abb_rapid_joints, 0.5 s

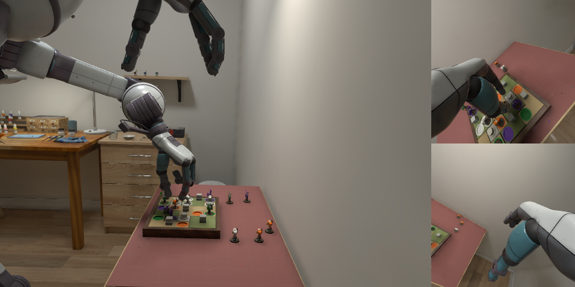R joints 83 43 -27 123 54 -114 45, 653 -234 1214, 0 0 -100, 100 0 0, 119, tips 21 -14 152, 30 130 154, 6 130 155. L joints 90 45 -87 122 37 -67 64, 628 43 878, -2 -2 -100, -94 34 1, 9, tips 22 -37 153, 23 -79 155, 9 -54 93. Torso joints 473. Base. Camera 726 -764 1181, 1 98 -19, 100 -1 3
T_ROB_R: MoveAbsJ [82.9,43.3,-26.8,123.1,53.9,-114.2,45.4], vmax, fine, tool0;
T_ROB_R: g_MoveTo 119.0;
T_ROB_R: Set_thumb [21.3,-13.6,151.9];
T_ROB_R: Set_index [30.0,129.6,153.6];
T_ROB_R: Set_middle [5.7,130.3,154.5];
T_ROB_L: MoveAbsJ [90.0,45.5,-86.5,121.7,37.2,-67.3,64.1], vmax, fine, tool0;
T_ROB_L: g_MoveTo 9.5;
T_ROB_L: Set_thumb [21.8,-36.8,153.3];
T_ROB_L: Set_index [23.2,-79.0,155.3];
T_ROB_L: Set_middle [8.7,-54.4,92.9];
Set_torso [473.2];
Set_base [0.0,0.0,0.0];

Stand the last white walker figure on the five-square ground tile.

T_ROB_R: MoveAbsJ [82.9,43.2,-26.9,123.1,53.9,-114.2,45.5], vmax, fine, tool0;
T_ROB_L: MoveAbsJ [92.2,35.2,-83.9,110.2,36.4,-76.8,73.7], vmax, fine, tool0;
T_ROB_L: g_MoveTo 10.9;
T_ROB_L: Set_thumb [21.5,-36.3,153.3];
T_ROB_L: Set_index [23.2,-79.6,154.9];
T_ROB_L: Set_middle [8.6,-54.4,92.3];
Set_base [-0.2,0.0,0.0];
